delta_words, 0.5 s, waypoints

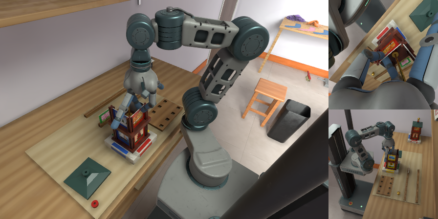R -48 425 456, 0 100 0, -84 0 54, 0, tips 0 -8 157, 129 0 133, 0 9 157, -126 0 136. Base. Camera 655, 5 68 73, 100 -8 0

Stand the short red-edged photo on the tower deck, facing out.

R right 2 down 4 away 2 tipaway 0t500499499i500500500m500498498r500500500 B500500500
